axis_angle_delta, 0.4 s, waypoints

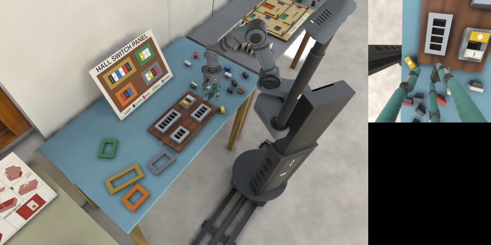R 289 367 1032, -11 -6 -99, 16 98 -8, 51. Base. Camera -592 906 2219, 53 -22 -82, -36 -93 1

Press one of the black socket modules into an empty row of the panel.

position: -1.5 3.3 1.0; rotation: -0.05 0.63 -0.77 36.3; gripper: 4.0
base: 0.0 0.0 0.0
